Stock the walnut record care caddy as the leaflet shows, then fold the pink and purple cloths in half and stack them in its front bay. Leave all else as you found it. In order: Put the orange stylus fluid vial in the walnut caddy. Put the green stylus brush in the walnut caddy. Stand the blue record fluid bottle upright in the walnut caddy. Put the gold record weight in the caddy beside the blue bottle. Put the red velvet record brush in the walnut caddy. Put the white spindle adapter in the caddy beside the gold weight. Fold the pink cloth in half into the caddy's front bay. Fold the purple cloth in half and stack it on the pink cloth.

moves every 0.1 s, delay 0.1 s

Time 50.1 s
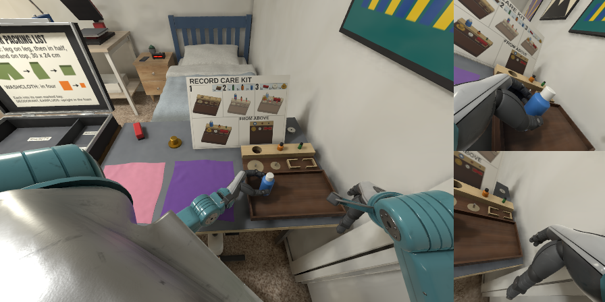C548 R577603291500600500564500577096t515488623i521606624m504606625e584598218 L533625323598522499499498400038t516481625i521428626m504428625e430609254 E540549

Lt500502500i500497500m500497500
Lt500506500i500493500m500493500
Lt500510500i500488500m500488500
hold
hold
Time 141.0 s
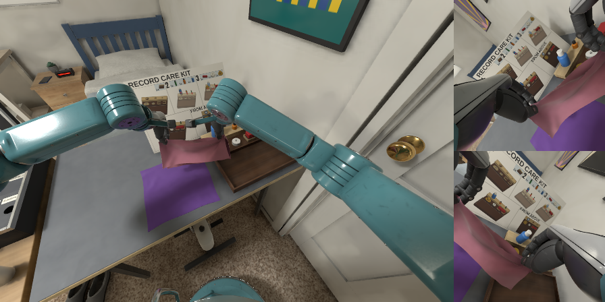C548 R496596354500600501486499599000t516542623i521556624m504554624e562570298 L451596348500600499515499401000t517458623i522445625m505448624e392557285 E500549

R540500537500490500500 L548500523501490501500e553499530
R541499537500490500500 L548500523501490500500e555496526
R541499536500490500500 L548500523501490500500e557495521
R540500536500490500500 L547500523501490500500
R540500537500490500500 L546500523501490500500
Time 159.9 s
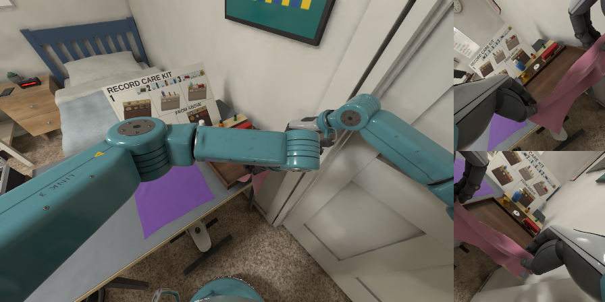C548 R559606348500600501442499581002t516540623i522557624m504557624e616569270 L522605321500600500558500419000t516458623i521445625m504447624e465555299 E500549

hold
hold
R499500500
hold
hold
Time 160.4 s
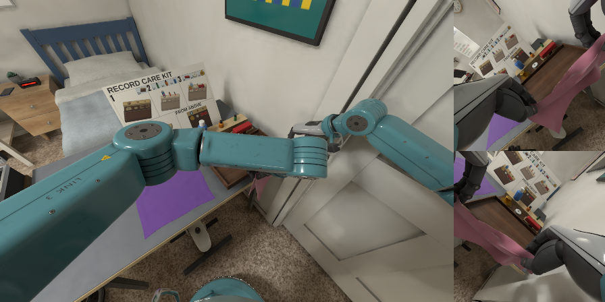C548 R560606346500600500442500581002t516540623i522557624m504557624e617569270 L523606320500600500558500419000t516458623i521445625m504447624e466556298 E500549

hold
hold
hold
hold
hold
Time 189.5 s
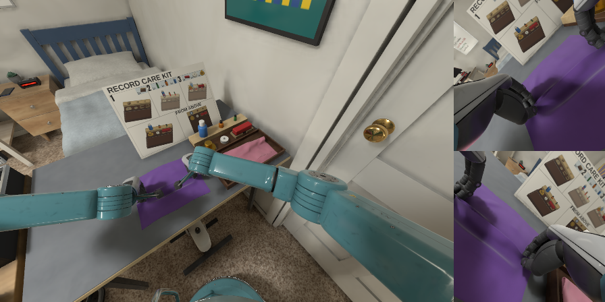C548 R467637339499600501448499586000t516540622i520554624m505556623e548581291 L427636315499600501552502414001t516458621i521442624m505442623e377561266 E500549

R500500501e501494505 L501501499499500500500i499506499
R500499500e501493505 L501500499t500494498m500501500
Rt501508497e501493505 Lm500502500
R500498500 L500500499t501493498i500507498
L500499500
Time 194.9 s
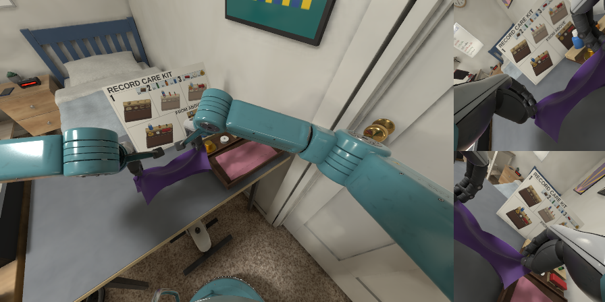C548 R482596341500600502447498585000t516541623i522554625m505552624e568563301 L444596316500600500554500416000t516457621i522443624m505445623e388548284 E500549

R554504505499499500500 L555503503500499500500e555480544
R554504505 L555503503500499500500e558477537
R554503505500499499500 L555503503e560474530
R554502505500498500500 L555502503500499499500e562473522
R554503505 L555502503e562475515
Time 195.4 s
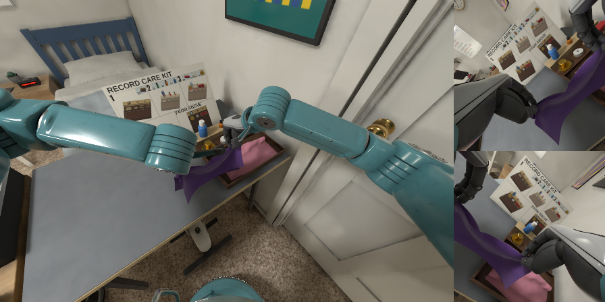C548 R511598343500600501445499583000t516541623i522554625m505552624e593565293 L473598318499600500555500417000t516457621i522443624m505445623e419535302 E500549

R554503505499499500500 L555502504500499499500e561486509
R554504504499499499500 L555503503500499500500e558499505
R554503505 L555503503500499500500
R553504505500499499500 L555504503500499499500e551517498
R551507505 L553506503e545528495
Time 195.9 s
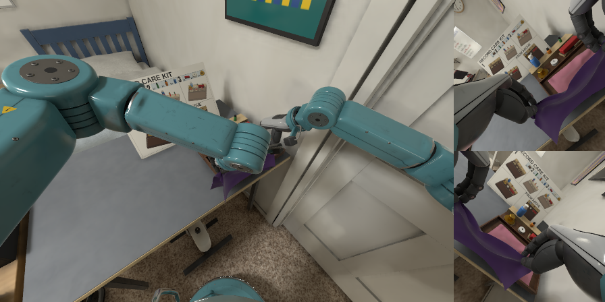C548 R537600345500600501443499582000t516541623i522554625m505552624e608563283 L499599320499600500557500418000t516457621i522443624m505445623e444533305 E500549

R543514503499499500500 L544513502e538535492
R534519502 L534520501e531532490
R523521500500500500500 L523522500e522527491
R515519500 L515519500e514523493
R507511500 L507511501e506514496
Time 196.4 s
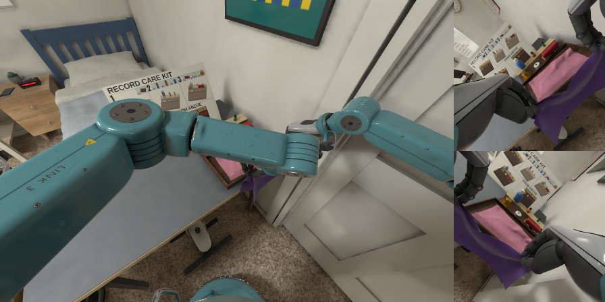C548 R558607347500600500442500582000t516541623i522554625m505552624e618562272 L521607321500600499558500418000t516457621i522443624m505445623e464548301 E500549

R502504500
hold
hold
L500501500
hold
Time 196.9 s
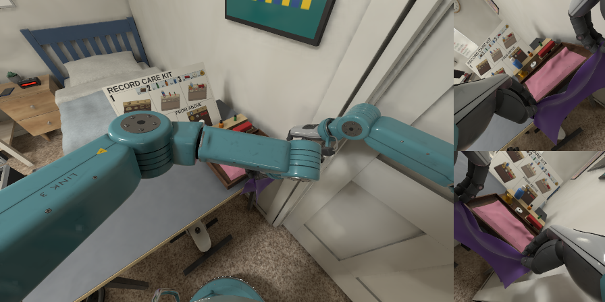C548 R560610347500600501442500582000t516541623i522554625m505552624e619562271 L523609321500600500557500418000t516457621i522443624m505445623e465552300 E500549

L500500500500499500500
hold
hold
hold
hold
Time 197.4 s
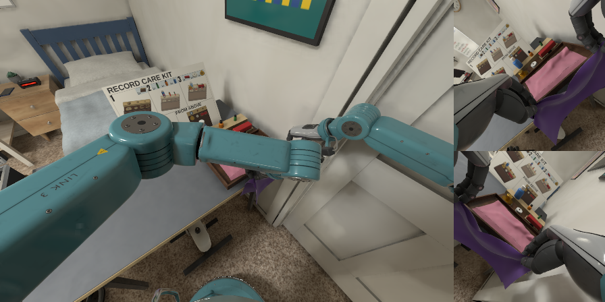C548 R559610347500600501442500582000t516541623i522554625m505552624e619562271 L523610321500600500558500419000t516457621i522443624m505445623e465552299 E500549

hold
R499510502 L499511501e499511498
R497520506 L497521503e497520497
R492523513 L491524511e492521498
R486519521500499500500 L485519519500499500500e487519499
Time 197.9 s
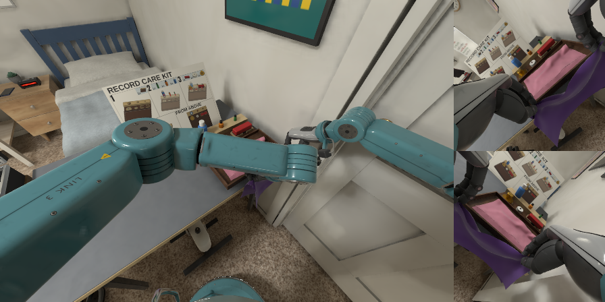C548 R558615348500600500442500582000t516541623i522554625m505552624e616565273 L522615322500600500558500419000t516457621i522443624m505445623e464558299 E500549

R482512525 L481512524e484512501
R480506527 L480507526e483503504
R481503527 L481504527
R481504526 L481504527
R482505525 L481505526
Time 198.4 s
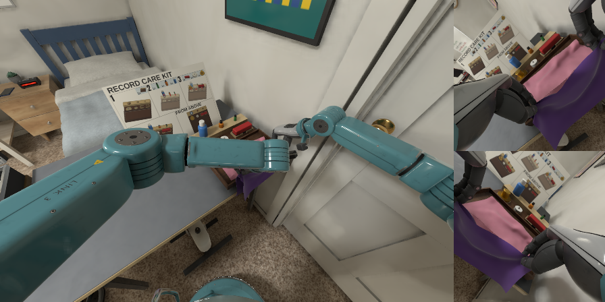C548 R550620361500600500442500581000t516541623i522554625m505552624e605568282 L513620333500600500559500419000t516457621i522443624m505445623e457560300 E500549

R482506525 L482506525
R483506524 L483507524e489508500
R483507523 L483508523e490509499
R485509521 L484509521
R486509520 L485509520
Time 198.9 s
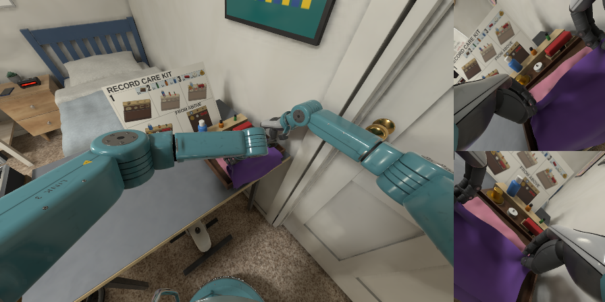C548 R541623373500600500442500581000t516541623i522554625m505552624e590569292 L503623346500600499559499419000t516457621i522443624m505446623e451562300 E500549

R487510518 L487511518
R488510517 L488511516
R489509516 L489510515
R491508513 L491508513
R494505508 L495505508
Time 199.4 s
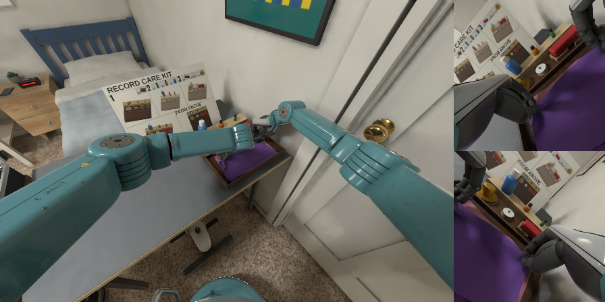C548 R534628383500600500442500581000t516541623i522554625m505552624e572568298 L496629356500600499559500419000t516457621i522443624m505446623e449564300 E500549

hold
hold
hold
hold
hold
hold
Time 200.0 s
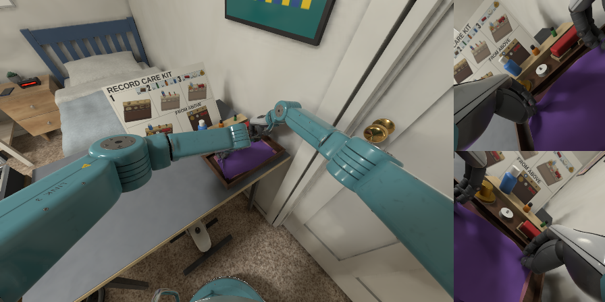C548 R532630385500600501442499581000t516541623i522554625m505552624e567566299 L495630358500600500559500419000t516457622i522443624m505446623e449565300 E500549

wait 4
Rt501509497i498492497m500499500 Lt500494498i499506498m500499500
Rt500501499i499500499m500504501 Lt499502500i499501499m499496501
Rt499491501i499508500m500510501 Lt499511503i500495501m499492502
Rt500488501i500510500m500511501 Lt499514503i500493501m500491502
Rt500488502i500510501 Lm500494501
Rt500494501i500505501
Ri500501500 Lt500502500
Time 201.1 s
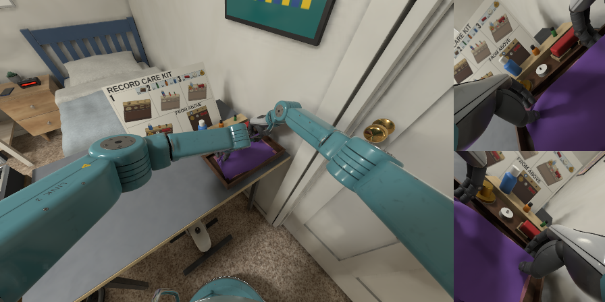C548 R532630385500600501442499581019t515530624i521564625m504564625e567567299 L495630358500600500559500419019t515470624i521436625m504436625e449565300 E500549

hold
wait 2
R499492501i500501500m500501500 L499490502t500501500i500499500m500499500
R498482503 L497479503
R498472504 L497469503
R498466502 L497464500e491480507
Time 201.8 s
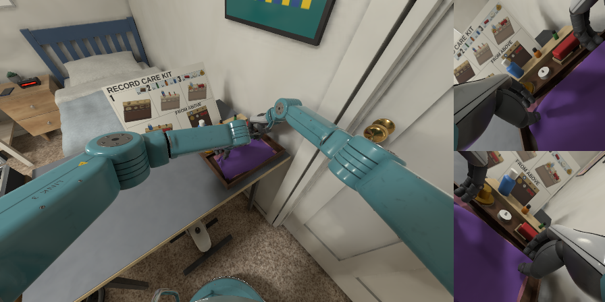C548 R532626385500600501442499581021t515529624i521565625m504565625e568565300 L495626359500600500559500419021t515471624i521435625m504435625e448563301 E500549

R500462495 L496460490e484478507
R503460487 L493460478
R505463479 L490465467
R506469474e536493492 L489472463
R505478477e529493492 L491481469e482487501
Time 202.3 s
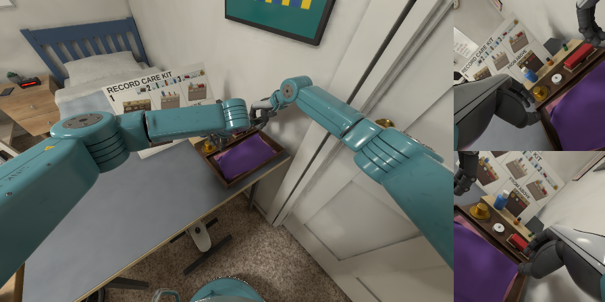C548 R533607381500600501442499581021t515529624i521565625m504565625e581561299 L492606351500600501559500419022t515471624i521435625m504435625e438554303 E500549

R503485484 L493487479e489484502
R501493492 L496494490e495489501
R501498497
L500500499
hold
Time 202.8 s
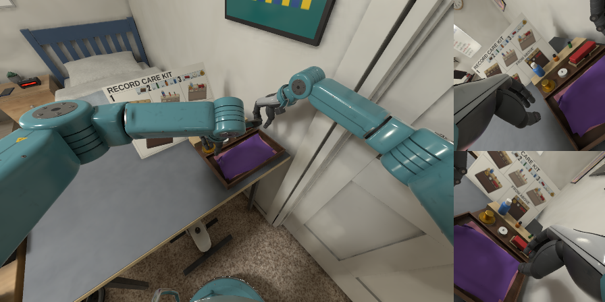C548 R534600374500600501442499581021t515529624i521565625m504565625e590559296 L489600341500600500559500419022t515471624i521435625m504435625e432549304 E500549

hold
hold
hold
hold
hold
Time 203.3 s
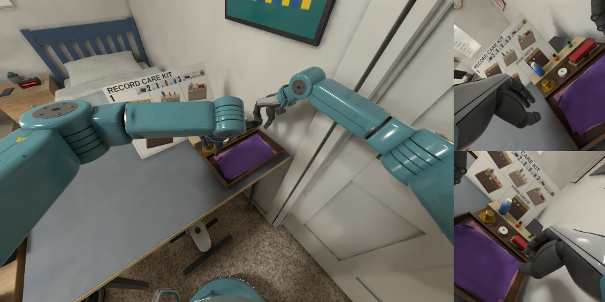C548 R534600374500600500442500581021t515529624i521565625m504565625e590559296 L489600341500600500559500419022t515471624i521435625m504435625e432549304 E500549

hold
hold
hold
hold
hold
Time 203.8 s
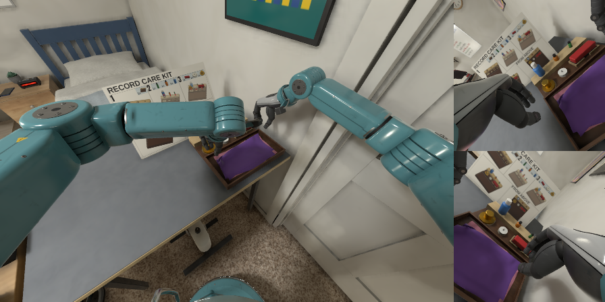C548 R534600374500600500442500581021t515529624i521565625m504565625e590559296 L489600341500600500559500419022t515471624i521435625m504435625e432549304 E500549

done
